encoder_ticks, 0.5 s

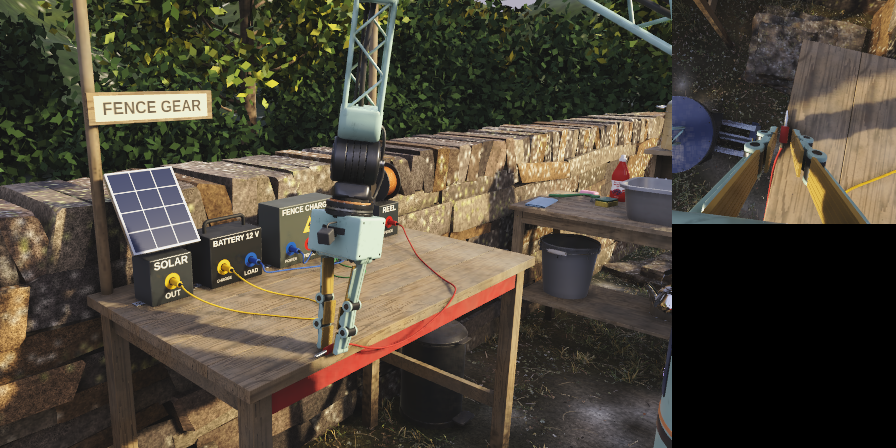R joints -12 54 119 60 12 -141, 665 196 26, -1 18 -98, 100 8 0, 27. Torso joints 242. Base. Camera -51 941 514, 67 -70 -25, -72 -69 1
1911,2657,3404,2725,2181,440,27,242,0,0,2048

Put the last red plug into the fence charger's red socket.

1910,2657,3403,2714,2181,455,0,242,0,0,2048
